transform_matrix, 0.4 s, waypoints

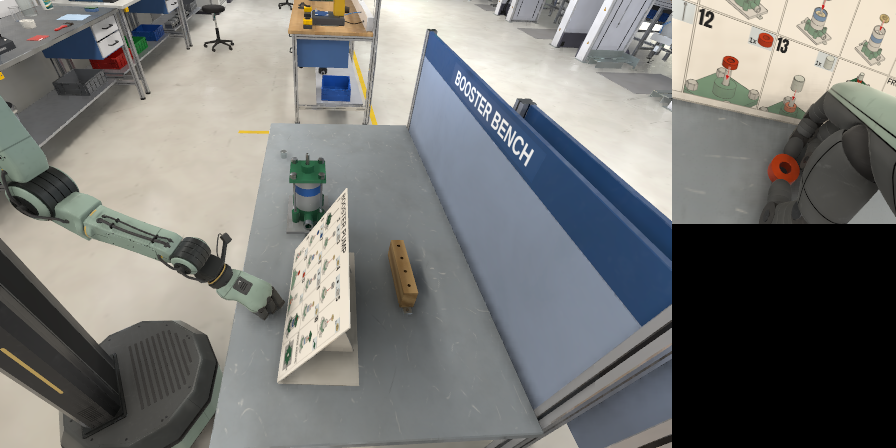R 466 -328 -2, 19 9 -98, 58 -81 4, 15, tips 22 31 128, 23 77 131, 8 53 90, -13 48 80. Base. Camera 317 -859 808, 42 60 -68, 84 -54 4
matrix: 0.793 0.578 0.191 0.466 0.572 -0.815 0.091 -0.328 0.209 0.037 -0.977 -0.002; gripper: 0.015; thumb: 0.022 0.031 0.128; index: 0.023 0.077 0.131; middle: 0.008 0.053 0.090; ring: -0.013 0.048 0.080
base: 0.000 0.000 0.000

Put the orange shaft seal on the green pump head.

matrix: 0.795 0.579 0.183 0.466 0.572 -0.815 0.092 -0.328 0.203 0.032 -0.979 -0.001; gripper: 0.000; thumb: 0.023 0.039 0.126; index: 0.025 0.069 0.127; middle: 0.008 0.052 0.087; ring: -0.013 0.048 0.077
